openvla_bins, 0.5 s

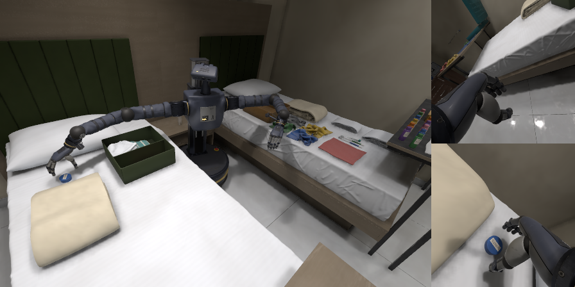R -819 144 1098, -12 84 52, -73 28 -62, 88, tips 15 -4 125, 21 98 125, 4 99 125, -13 99 122, -28 99 105. L 364 12 1343, -15 90 42, 45 -32 84, 40, tips 15 -19 124, 21 -75 125, 4 -74 125, -12 -75 121, -27 -77 109. Base. Camera 1437, 7 -83 -56

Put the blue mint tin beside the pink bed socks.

122 145 132 130 129 127 200 128 132 129 128 124 128 128 127 128 128 127 128 128 128 128 128 128 128 128 128 128 106 128 128 128 128 128 128 128 128 128 128 128 128 128 128 128 128 128 128
